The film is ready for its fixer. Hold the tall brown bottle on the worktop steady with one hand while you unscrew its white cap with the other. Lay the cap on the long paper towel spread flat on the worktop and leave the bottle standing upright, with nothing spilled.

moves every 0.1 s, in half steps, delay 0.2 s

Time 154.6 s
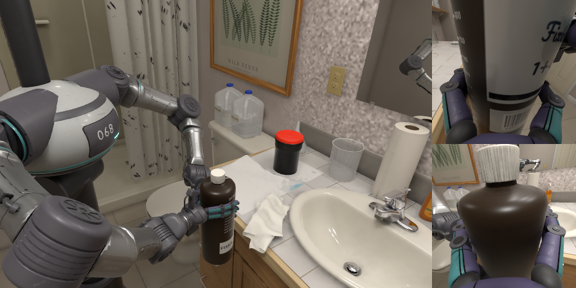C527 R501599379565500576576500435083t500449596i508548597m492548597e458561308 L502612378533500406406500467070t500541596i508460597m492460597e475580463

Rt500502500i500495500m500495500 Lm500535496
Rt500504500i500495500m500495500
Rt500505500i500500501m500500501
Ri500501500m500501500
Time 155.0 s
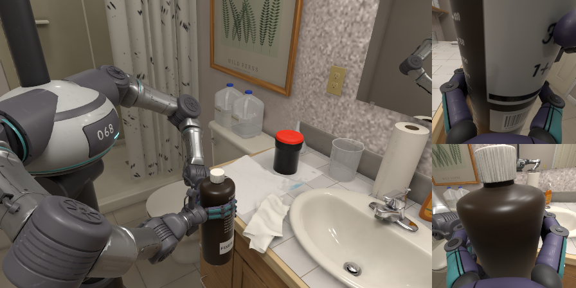C527 R501599379565500576576500435078t500454596i508543597m492543597e458561308 L502612378533500406406500467070t500541596i508460597m492460597e475580463

Rt500507502i500492501m500492501
Rt500522502i500476501m500476501 L500496500500502500500
Rt500538496i500464497m500464497
Rt500542493i500463496m500463496
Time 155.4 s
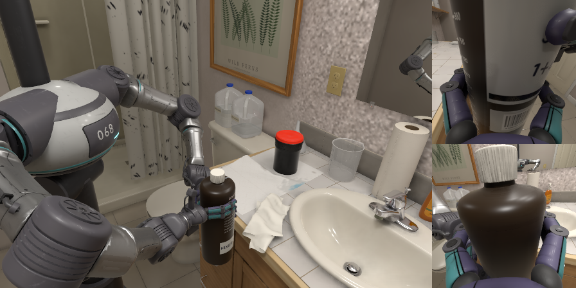C527 R501599379565500576576500435074t500457596i508542597m492542597e458561308 L502612378533500406406500467070t500541596i508460597m492460597e475580463

Rt500542492i500463495m500463495
Ri500462495m500462495
hold
hold
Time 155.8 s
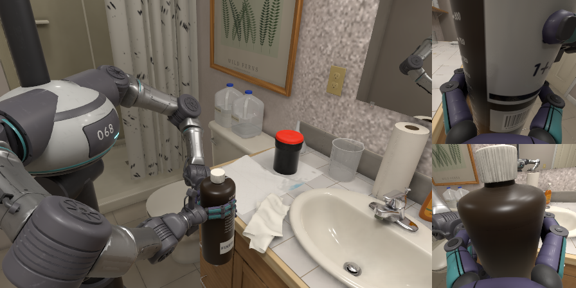C527 R501599379565500576576500435070t500460597i508541597m492542597e458561308 L502612379533500406406500467070t500541596i508460597m492460597e475580463

hold
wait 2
R496498500
hold
hold
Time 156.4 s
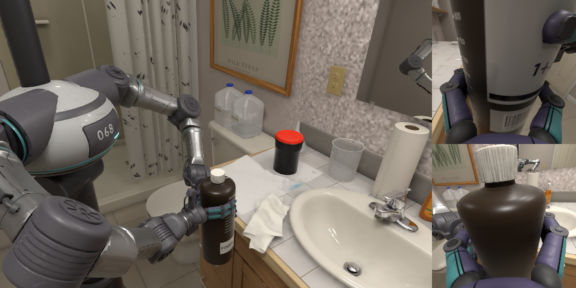C527 R501599379565500576576500435070t500460596i508541597m492542597e458561308 L502612378533500406406500467070t500541596i508460597m492460597e475580463

hold
L498500500t500477501i500519501m500518501
Lt500499500i500500501m500500501
Lt500501500i500499500m500499500
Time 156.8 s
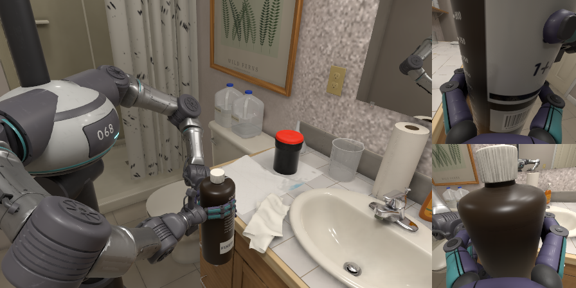C527 R501599379566500576576500434070t500460596i508542597m492542597e457561308 L502612378533500406406500467070t500541596i508460597m492460597e475580463

hold
L500498500500500500500t500500501i500499500m500499500
Lt500500501
Lt500504500i500496500m500496500
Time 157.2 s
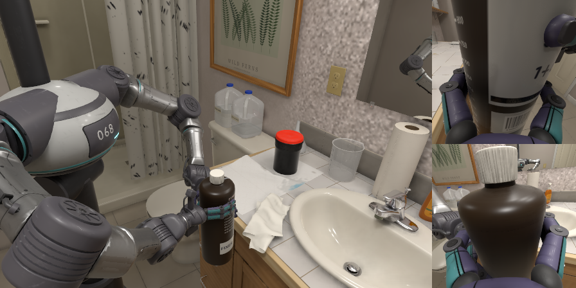C527 R501599379565500576576500435070t500460596i508541597m492542597e457561308 L502612378533500406406500467075t500544596i508458597m492458597e475580463

Lt500508499i500493499m500492499
Lt500511497i500490498m500489497
L498500500t500512494i500489496m500488495
Lt500507495i500491495m500491495
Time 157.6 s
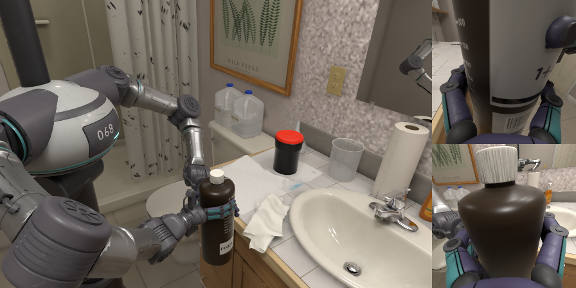C527 R501599379565500576576500435070t500460596i508541597m492542597e457561308 L502612378533500406406500467084t500550596i508453596m492452597e475580463

Lt500503498i500495497m500495497
Lm500499499
Lt500499500
hold
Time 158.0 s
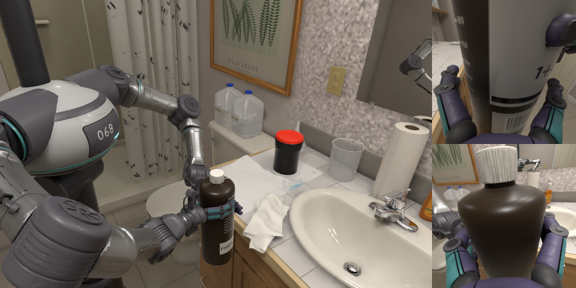C527 R501599379565500576576500435070t500460596i508541597m492542597e457561308 L502612378533500406406500467084t500559591i508443592m492442592e475580463

hold
hold
hold
L495494510504500500500
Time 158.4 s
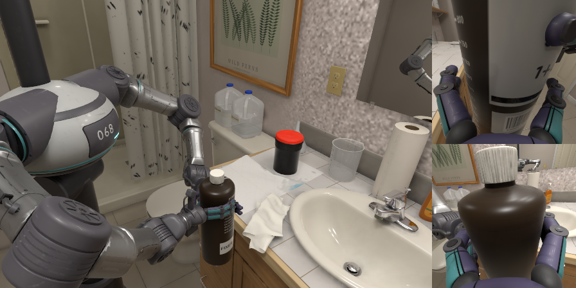C527 R501599379565500576576500435070t500460596i508541597m492542597e457561308 L502612378533500406406500467084t500558591i508443592m492443592e475580463

L490484527512500503500
L484466547524500506500t500499501i500502501m500501501
L478450564535500509500t500495503i500505502m500505502
L479444558538504505500t500498502i500503502m500503502
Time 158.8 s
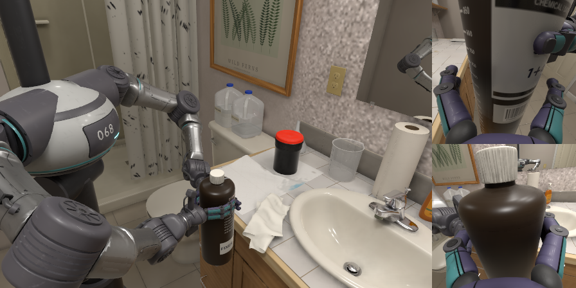C527 R501599379565500576576500435070t500460596i508541597m492542597e457561308 L501610382533506406406500467084t500558591i508443592m492443592e474578466

L483450531530508501500t500499501i500500501
L489460511524508498500t500487505i500509504m500510504
L493464507524508496500t500498501i500501501m500501501
L497464510524506496500t500495502i500506502m500504502
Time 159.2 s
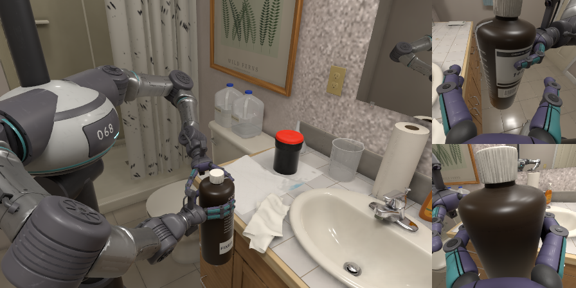C527 R501599379565500576576500435070t500460596i508541597m492542597e457561308 L497600392530529409405505471084t500555593i508445594m492446594e468565478

L497460506527508494500t500504499i500499500m500501501
L500456502531510493500t500499501i500503501
L502452500533510493500t500487504i500511504m500511504
L502450498537514491500t500498501i500500501m500501500
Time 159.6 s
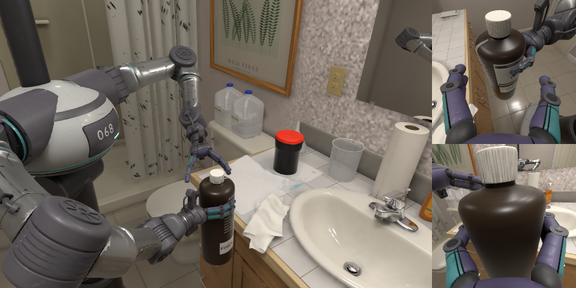C527 R501599379565500576576500435070t500460596i508541597m492542597e457561308 L496592393526545415403514478084t500551595i508450596m492451597e472546476

L503446494543522488500t500498499i500501500m500503499
L505448488547528486500t500500498i500501498m500500498e477408438
L505456484547534488500i500503499m500502499
L508468483545536488500t500496499i500503499m500504499
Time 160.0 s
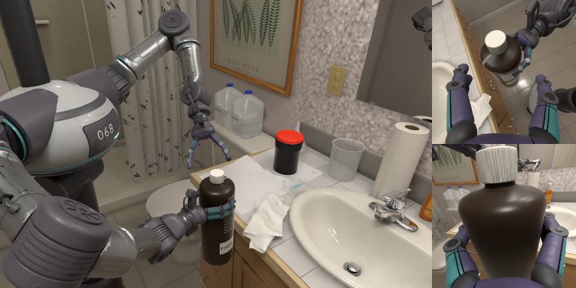C527 R501599379565500576576500435070t500460596i508541597m492542597e457561308 L496582392519567428403525497081t500546597i508453598m492455598e471521465

L508474479541540490500t500496500i500504500m500505500
L508480477541544492500t500496500i500505500m500505500e526504460
L506486474541546494500t500497500i500505500m500504500e532512457
L506492474539546493500i500504500m500505500e531514448
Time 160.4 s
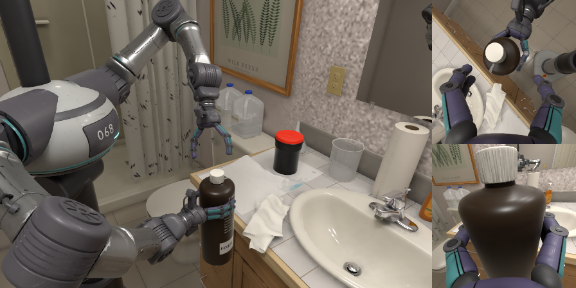C527 R501599379565500576576500435070t500460596i508541597m492542597e457561308 L498576389508586449410528532072t500542596i508458597m492460597e470513455

L508494475539546493500t500498500i500505500e527514442
L508494475537544493500t500498500i500505500m500505500e522510436
L506494474537544493500t500497500i500505500e520514433
L504494476535540495500t500497500i500505500m500503500e514514437
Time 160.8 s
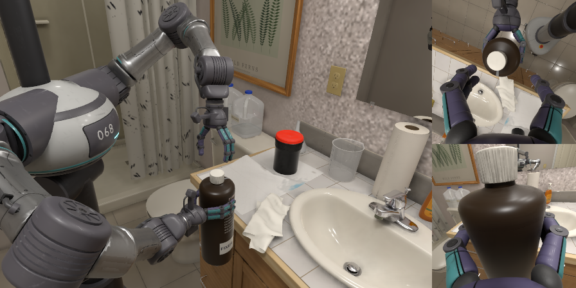C527 R501599379565500576576500435070t500460596i508541597m492542597e457561308 L500574384500597475428517567064t500539596i508463597m492465597e477516445

L504496480528534496500t500496500i500503500m500502500
L503496486518524498500t500496500
L501498494508510499500t500496500
Lt500495500i500505500m500505500
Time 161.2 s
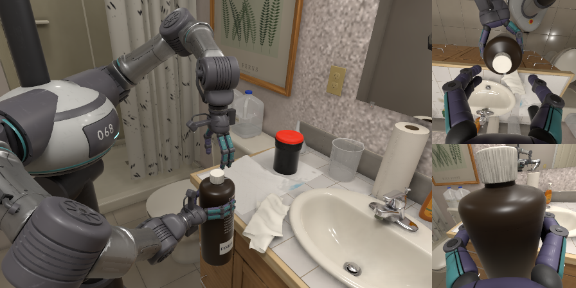C527 R501599379565500576576500435070t500460596i508541597m492542597e457561308 L501573379499600498449502586056t500535596i508468597m492468597e480519431

Lt500501500i500501500m500501500
Lt500499500i500502500m500502500
L498504500i500499500m500499500
L498516500e510514505
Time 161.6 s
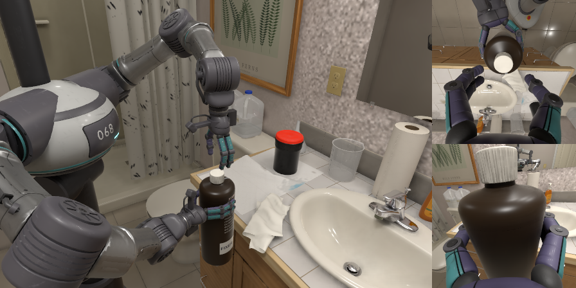C527 R501599379565500576576500435070t500460596i508541597m492542597e457561308 L501573379500600500451500587051t500532596i508471597m492471597e480519429

L498528502t500498500i500501500m500501500e516522505
L500532502t500496500i500504500m500504500
L500532500t500499500i500501500m500501500
L498530498t500498500i500502500m500502500
